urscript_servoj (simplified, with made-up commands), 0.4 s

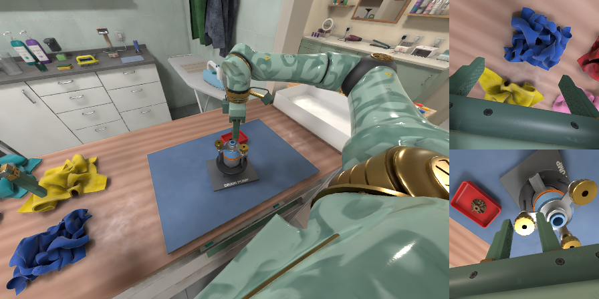R joints 111 70 -100 114 -121 111 141, 426 -345 182, 0 -1 -100, -73 68 0, 35. L joints 108 41 -95 91 135 -112 87, 525 222 206, 0 0 -100, 0 100 0, 110. Torso joints 326. Base. Head -40 46. Camera 133 -52 514, 54 -44 -72, -64 -77 0
right: servoj([1.9374, 1.2157, -1.7375, 1.9963, -2.1085, 1.9409, 2.4612])
right: rq_move(174)
left: servoj([1.8868, 0.7123, -1.6562, 1.5873, 2.3538, -1.9607, 1.5136])
left: rq_move(0)
set_torso([0.326])
set_base([0.000, 0.000, 0.0000])
set_head([-0.6914, 0.8002])

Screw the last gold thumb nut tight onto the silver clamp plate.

right: servoj([1.9807, 1.2090, -1.7897, 1.9929, -2.0846, 1.9189, 1.5706])
set_base([0.000, 0.000, 0.0003])
